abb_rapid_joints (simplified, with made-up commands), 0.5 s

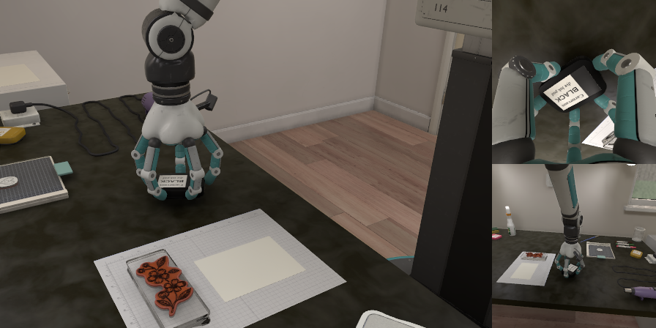R joints 17 61 80 0 38 -75, 643 -178 30, 0 0 -100, 54 84 0, 68, tips 0 -44 146, 51 -17 146, 24 33 146, -23 34 146, -51 -16 146. Torso joints 716. Camera 958 495 428, -50 -74 -44, -83 56 0
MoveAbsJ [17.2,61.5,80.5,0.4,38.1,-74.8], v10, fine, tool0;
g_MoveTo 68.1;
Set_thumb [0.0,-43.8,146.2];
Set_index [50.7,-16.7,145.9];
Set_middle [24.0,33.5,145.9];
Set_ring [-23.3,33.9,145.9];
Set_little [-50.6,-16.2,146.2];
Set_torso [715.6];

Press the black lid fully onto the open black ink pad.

MoveAbsJ [16.8,63.1,78.9,0.2,38.0,-75.7], v30, fine, tool0;
g_MoveTo 53.2;
Set_thumb [0.0,-28.1,142.1];
Set_index [28.2,-9.5,141.4];
Set_middle [12.1,16.4,138.8];
Set_ring [-11.4,15.7,138.9];
Set_little [-28.0,-9.3,141.5];
